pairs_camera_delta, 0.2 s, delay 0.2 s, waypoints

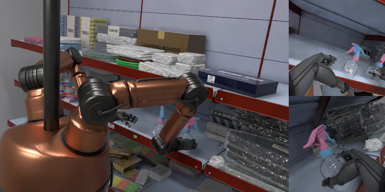R 196 213 1261, 11 5 99, 98 14 -12, 68, tips 13 -2 104, 18 78 106, 3 79 106, -11 80 102. L -59 131 1310, 86 48 -15, -31 27 -91, 81, tips 13 10 103, 18 -89 104, 3 -89 105, -11 -90 102. Camera 1720, 10 -96 -27

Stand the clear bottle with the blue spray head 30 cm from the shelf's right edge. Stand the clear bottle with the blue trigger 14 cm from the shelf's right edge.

R: position x=+1 y=+0 z=-3 rotation rx=+0.0 ry=-0.2 rz=+0.0 grip=+12 thumb thumb_x=+0 thumb_y=-8 thumb_z=-1 index index_x=+0 index_y=+10 index_z=-1 middle middle_x=+0 middle_y=+11 middle_z=+0 ring ring_x=+0 ring_y=+11 ring_z=+0 | L: position x=+1 y=+0 z=+0 thumb thumb_x=+0 thumb_y=+0 thumb_z=+0 index index_x=+0 index_y=+1 index_z=+0 middle middle_x=+0 middle_y=+0 middle_z=+0 ring ring_x=+0 ring_y=+0 ring_z=+0
